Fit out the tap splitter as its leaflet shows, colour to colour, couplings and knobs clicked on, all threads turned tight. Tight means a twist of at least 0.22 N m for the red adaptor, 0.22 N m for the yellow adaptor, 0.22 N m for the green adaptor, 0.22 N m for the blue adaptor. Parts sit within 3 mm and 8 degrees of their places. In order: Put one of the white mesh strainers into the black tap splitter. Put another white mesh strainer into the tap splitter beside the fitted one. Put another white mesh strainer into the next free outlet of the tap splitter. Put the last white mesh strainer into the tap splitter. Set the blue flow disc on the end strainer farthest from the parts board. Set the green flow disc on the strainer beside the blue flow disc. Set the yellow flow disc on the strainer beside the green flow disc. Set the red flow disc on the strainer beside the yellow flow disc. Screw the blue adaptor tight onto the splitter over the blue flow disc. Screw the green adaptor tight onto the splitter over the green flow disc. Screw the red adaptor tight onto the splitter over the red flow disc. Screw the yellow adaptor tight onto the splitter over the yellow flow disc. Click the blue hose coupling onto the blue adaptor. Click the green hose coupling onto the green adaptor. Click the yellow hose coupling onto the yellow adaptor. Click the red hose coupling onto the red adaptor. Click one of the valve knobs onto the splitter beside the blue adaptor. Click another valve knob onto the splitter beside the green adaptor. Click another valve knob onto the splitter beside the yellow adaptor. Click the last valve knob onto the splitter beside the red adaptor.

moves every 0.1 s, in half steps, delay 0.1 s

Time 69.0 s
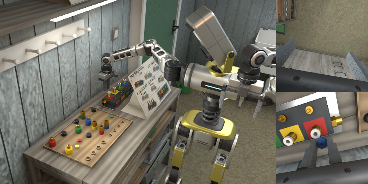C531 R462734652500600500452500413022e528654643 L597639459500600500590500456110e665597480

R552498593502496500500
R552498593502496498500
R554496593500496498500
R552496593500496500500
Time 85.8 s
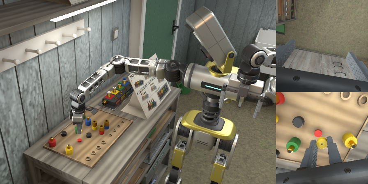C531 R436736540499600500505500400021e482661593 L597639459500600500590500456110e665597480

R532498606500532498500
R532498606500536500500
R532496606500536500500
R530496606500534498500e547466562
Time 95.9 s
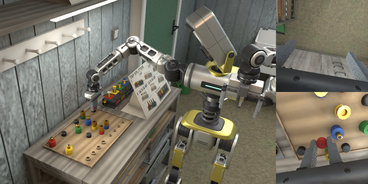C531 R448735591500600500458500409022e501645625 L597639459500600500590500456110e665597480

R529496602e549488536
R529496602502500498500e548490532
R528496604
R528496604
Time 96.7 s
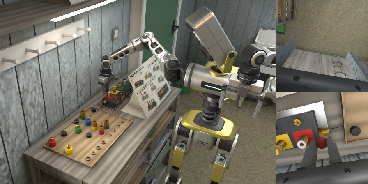C531 R462733640500600500457500410022e523642639 L597639459500600500590500456110e665597480

R517498559
R510500530
hold
hold
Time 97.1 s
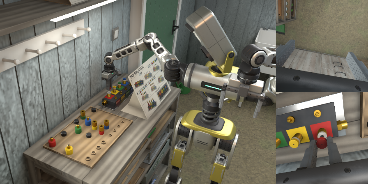C531 R465733650500600500457500410022e528644641 L597638459500600500590500456110e665597480

R498500500
hold
R500502500
R500512500
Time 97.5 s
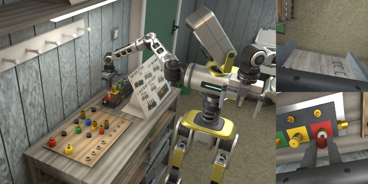C531 R465733650500600501457501410022e528644641 L597639459500600500590500456110e665597480

R498524498
R498526498
R500520500
R502514500
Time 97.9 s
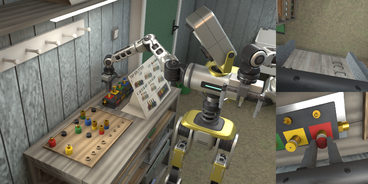C531 R464737650500600500457501410022e526646641 L597638459500600500590500456110e665597480

R500510500
hold
hold
hold
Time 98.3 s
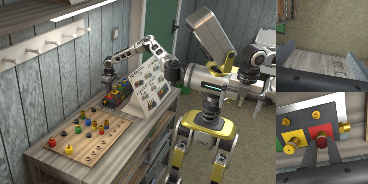C531 R464739650500600500457501410022e526647641 L597639459500600500590500456110e665597480

R500500500500500500512
hold
hold
hold
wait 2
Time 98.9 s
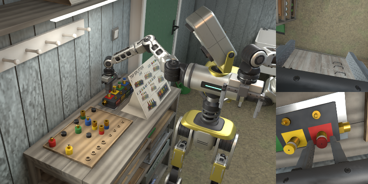C531 R464739650500600500457501410034e526647641 L597639459500600500590500456110e665597480

R500480498500500500518
R497460491
R489462470500488500500
R478478444498472500500
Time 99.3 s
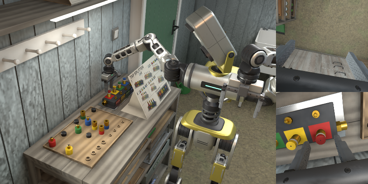C531 R464735649500600501457501410052e527645641 L597638459500600500590500456110e665597480

R470496422500446500500
R466508410500424500500
R464512403500420500500
R463510401500428500500
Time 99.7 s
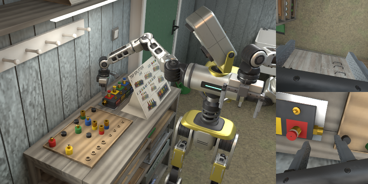C531 R457733631500600500502500400052e522644639 L597639459500600500590500456110e665597480

R465510401500456500500
R465512401498484500500
R464512403
R462510403
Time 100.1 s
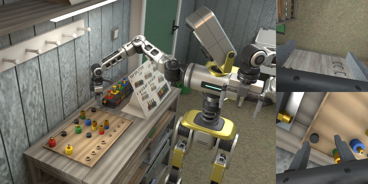C531 R451735612500600500529500404052e510646633 L597639459500600500590500456110e665597480

R464510403e448522457
R466510408e452524456
R471508425
R478506444
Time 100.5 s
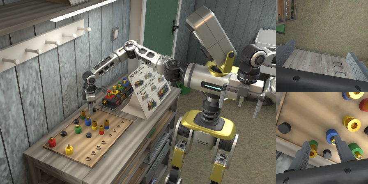C531 R442738589501600500529500404052e499650623 L597639459500600500590500456110e665597480

R489502470
hold
hold
hold
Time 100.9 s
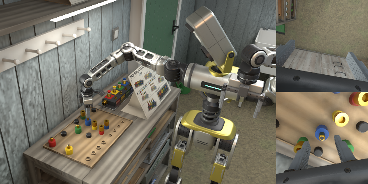C531 R440738583500600500529500404052e494652618 L597638459500600500590500456110e665597480

hold
R500524500
R498548500
R498556500
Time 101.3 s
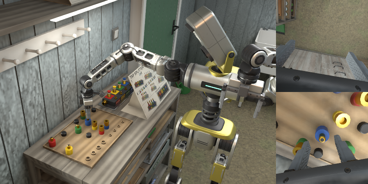C531 R440742583500600500529500404052e494652618 L597638459500600500590500456110e665597480

R500552502
R500542502
R500530500
R500520498
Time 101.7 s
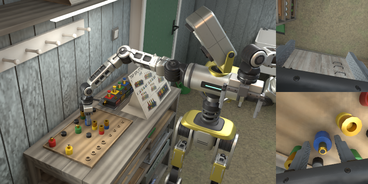C531 R440752583500600500529500404052e490655613 L597638459500600500590500456110e665597480

R500512500
hold
hold
R500500500500500500474
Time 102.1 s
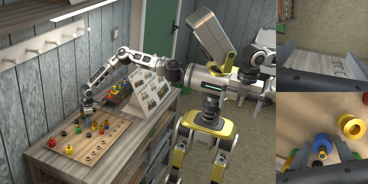C531 R440754583500600500529500404052e489655611 L597639459500600500590500456110e665597480

hold
hold
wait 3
R500476500
R500448500
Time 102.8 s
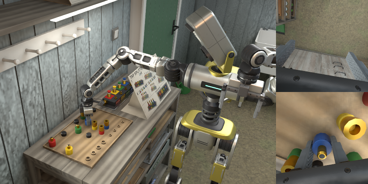C531 R440754583500600500529500404035e489655611 L597639459500600500590500456110e665597480

R502424502
R506416511
R516436539500494500500e537486546
R528466565500488500500e547490552
